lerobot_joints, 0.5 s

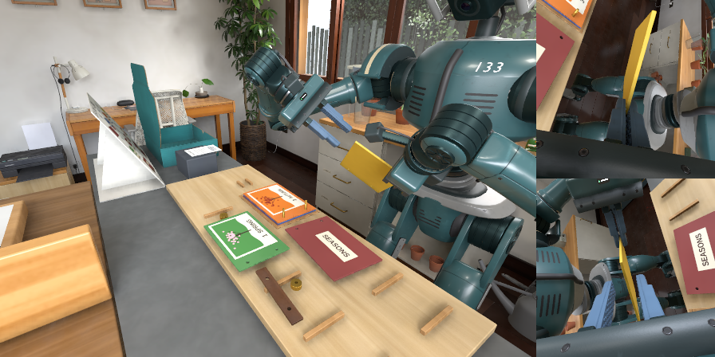R joints 64 34 -44 98 -57 102 -4, 370 -77 250, -51 60 -62, 77 -1 -64, 30. L joints 53 32 -46 110 -66 94 -2, 318 37 188, -51 -60 -62, -77 0 64, 3. Torso joints 432. Base. Camera 809 325 423, -49 -76 -43, -84 55 -1
{"right_j1.pos": 64.4, "right_j2.pos": 33.8, "right_j3.pos": -44.0, "right_j4.pos": 98.5, "right_j5.pos": -57.3, "right_j6.pos": 102.0, "right_j7.pos": -4.4, "right_grip.pos": 27, "left_j1.pos": 53.5, "left_j2.pos": 32.2, "left_j3.pos": -46.0, "left_j4.pos": 110.4, "left_j5.pos": -65.9, "left_j6.pos": 94.0, "left_j7.pos": -1.8, "left_grip.pos": 3, "t1.pos": 431.9, "forward.pos": 0.0, "left.pos": 0.0, "turn_left.pos": 0.0}

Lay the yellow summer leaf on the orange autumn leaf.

{"right_j1.pos": 64.4, "right_j2.pos": 33.8, "right_j3.pos": -44.0, "right_j4.pos": 98.5, "right_j5.pos": -57.3, "right_j6.pos": 102.0, "right_j7.pos": -4.4, "right_grip.pos": 27, "left_j1.pos": 53.5, "left_j2.pos": 32.2, "left_j3.pos": -45.9, "left_j4.pos": 110.4, "left_j5.pos": -65.9, "left_j6.pos": 94.0, "left_j7.pos": -1.9, "left_grip.pos": 0, "t1.pos": 431.9, "forward.pos": 0.0, "left.pos": 60.9, "turn_left.pos": 0.0}
